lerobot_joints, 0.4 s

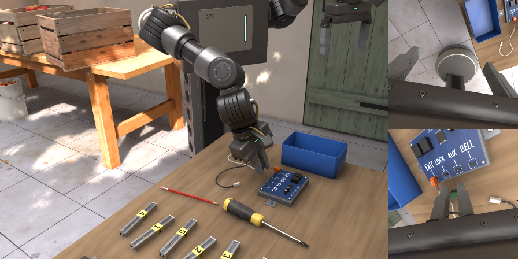R joints 99 10 -129 59 -39 39 -50, 667 -105 50, -3 39 -92, 40 -84 -36, 15. L joints 134 12 -126 80 -74 46 151, 572 178 319, 0 0 -100, 0 -100 0, 110. Torso joints 592. Camera 1373 -471 548, -87 23 -43, 28 96 -5
{"right_j1.pos": 98.7, "right_j2.pos": 10.1, "right_j3.pos": -128.9, "right_j4.pos": 58.7, "right_j5.pos": -39.1, "right_j6.pos": 39.5, "right_j7.pos": -49.5, "right_grip.pos": 13, "left_j1.pos": 133.6, "left_j2.pos": 11.6, "left_j3.pos": -126.3, "left_j4.pos": 79.6, "left_j5.pos": -74.1, "left_j6.pos": 46.2, "left_j7.pos": 150.5, "left_grip.pos": 100, "t1.pos": 592.1}

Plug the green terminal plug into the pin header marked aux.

{"right_j1.pos": 95.4, "right_j2.pos": 15.4, "right_j3.pos": -132.3, "right_j4.pos": 58.2, "right_j5.pos": -20.8, "right_j6.pos": 49.9, "right_j7.pos": -79.2, "right_grip.pos": 9, "left_j1.pos": 133.6, "left_j2.pos": 11.6, "left_j3.pos": -126.3, "left_j4.pos": 79.6, "left_j5.pos": -74.1, "left_j6.pos": 46.2, "left_j7.pos": 150.5, "left_grip.pos": 100, "t1.pos": 592.2}
